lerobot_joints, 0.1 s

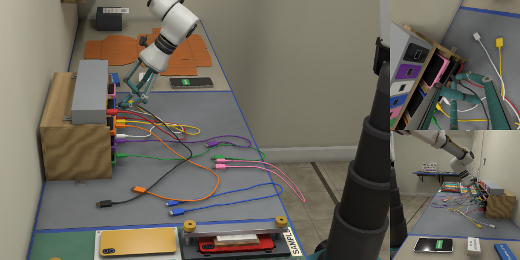R joints 62 68 -83 94 -135 54 65, 603 -440 933, 51 -22 -83, -78 30 -56, 37, tips 0 53 154, 10 3 197, -10 2 197. Torso joints 519. Base. Camera 1068 762 1596, -44 -74 -50, -87 48 5
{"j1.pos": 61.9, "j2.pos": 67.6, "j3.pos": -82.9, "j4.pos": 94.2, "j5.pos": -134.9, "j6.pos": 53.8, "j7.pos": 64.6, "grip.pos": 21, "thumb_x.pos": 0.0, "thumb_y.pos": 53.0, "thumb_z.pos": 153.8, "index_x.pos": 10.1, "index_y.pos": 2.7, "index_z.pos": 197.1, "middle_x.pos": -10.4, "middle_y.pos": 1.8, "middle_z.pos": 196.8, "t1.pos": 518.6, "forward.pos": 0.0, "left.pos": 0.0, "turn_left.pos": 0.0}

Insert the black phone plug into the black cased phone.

{"j1.pos": 62.0, "j2.pos": 67.3, "j3.pos": -82.8, "j4.pos": 93.4, "j5.pos": -134.7, "j6.pos": 53.6, "j7.pos": 64.1, "grip.pos": 12, "thumb_x.pos": 0.0, "thumb_y.pos": 53.1, "thumb_z.pos": 153.8, "index_x.pos": -5.7, "index_y.pos": 0.1, "index_z.pos": 191.7, "middle_x.pos": 5.6, "middle_y.pos": 0.4, "middle_z.pos": 191.5, "t1.pos": 518.6, "forward.pos": -0.1, "left.pos": 0.2, "turn_left.pos": 0.0}
